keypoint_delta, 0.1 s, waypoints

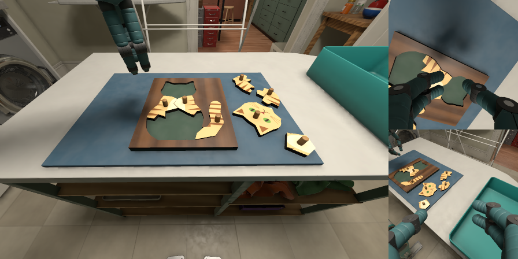R 432 -47 111, -48 63 62, 76 -5 64, 66, tips 0 -47 146, 12 36 147, -12 36 147. L -116 109 274, -1 99 12, -42 -11 90, 26, tips 0 22 146, 12 -21 147, -12 -21 147. Base. Head 0 50. Camera 240, 0 77 64, 100 0 0

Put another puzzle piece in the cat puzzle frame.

R446522572535532480481528459t500514500i500485500m500485500 L426497491512475558484499546t500500500i500500500m500499500 B500500500 E500499
